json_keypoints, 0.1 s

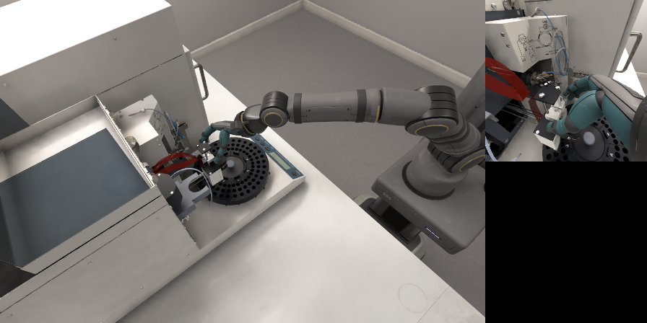R 589 -387 248, 71 6 -70, 0 -100 -9, 56, tips 13 5 105, 18 73 106, 3 74 105. Camera 744 36 818, -29 -49 -82, -80 60 -7
{"arm": {"points": [504.1, -394.3, 332.2, 588.9, -349.2, 250.9, 588.9, -424.6, 244.4], "thumb": [12.7, 4.9, 104.6], "index": [17.7, 72.9, 105.5], "middle": [3.5, 73.6, 105.3]}}

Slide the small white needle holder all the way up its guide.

{"arm": {"points": [510.9, -394.0, 325.8, 595.9, -359.4, 243.7, 595.8, -414.3, 239.0], "thumb": [12.7, 18.0, 104.6], "index": [17.7, 61.9, 105.5], "middle": [3.5, 61.6, 105.3]}}
